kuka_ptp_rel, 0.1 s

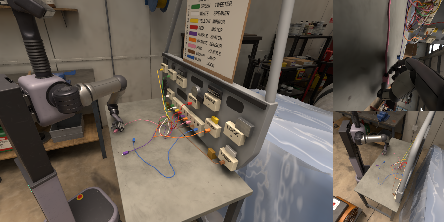R joints 93 -3 42 83 -66 -96 133, 334 -56 5, -65 -21 -73, 29 -96 1, 15, tips 14 20 90, 14 59 92, 5 37 63, -8 34 56. Torso joints 807. Base. Camera -179 -885 673, 69 55 -48, 63 -77 3

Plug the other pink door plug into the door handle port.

GRIP(14.0)
SET_thumb({thumb_x 0.0, thumb_y 2.0, thumb_z 0.0})
SET_index({index_x 0.0, index_y -2.3, index_z -0.1})
